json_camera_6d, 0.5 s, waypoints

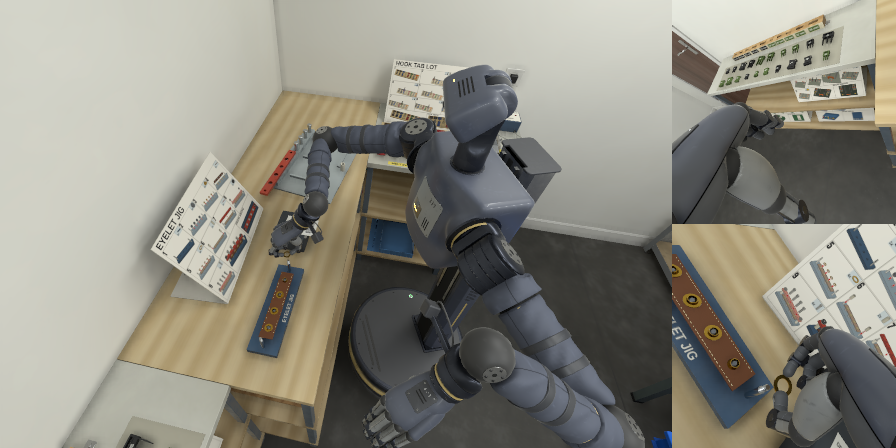R -159 100 1085, -2 65 76, -97 19 -18, 8, tips 18 29 107, 18 63 108, 7 43 69, -10 42 61, -21 40 55. L 109 334 605, -2 65 76, 91 -31 29, 96, tips 15 12 123, 21 -106 124, 4 -106 125, -13 -107 122, -28 -104 102. Base. Camera 990, 2 -65 -76
{"right": {"position": [-0.159, 0.100, 1.085], "rotation": [0.260, 0.737, -0.624, -0.965, 0.186, -0.183], "gripper": 0.008, "thumb": [0.018, 0.029, 0.107], "index": [0.018, 0.063, 0.108], "middle": [0.007, 0.043, 0.069], "ring": [-0.010, 0.042, 0.061], "little": [-0.021, 0.040, 0.055]}, "left": {"position": [0.109, 0.334, 0.605], "rotation": [-0.421, -0.693, 0.586, 0.907, -0.306, 0.290], "gripper": 0.096, "thumb": [0.015, 0.012, 0.123], "index": [0.021, -0.106, 0.124], "middle": [0.004, -0.106, 0.125], "ring": [-0.013, -0.107, 0.122], "little": [-0.028, -0.104, 0.102]}, "base": [0.000, 0.000, 0.000]}

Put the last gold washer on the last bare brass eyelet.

{"right": {"position": [-0.167, 0.160, 1.069], "rotation": [0.286, 0.730, -0.621, -0.958, 0.200, -0.205], "gripper": 0.006, "thumb": [0.018, 0.031, 0.106], "index": [0.019, 0.059, 0.107], "middle": [0.007, 0.043, 0.069], "ring": [-0.010, 0.042, 0.061], "little": [-0.021, 0.040, 0.056]}, "left": {"position": [0.109, 0.334, 0.605], "rotation": [-0.421, -0.693, 0.585, 0.907, -0.306, 0.290], "gripper": 0.096, "thumb": [0.015, 0.012, 0.123], "index": [0.021, -0.106, 0.124], "middle": [0.004, -0.106, 0.125], "ring": [-0.013, -0.107, 0.122], "little": [-0.028, -0.104, 0.102]}, "base": [0.000, 0.000, 0.000]}
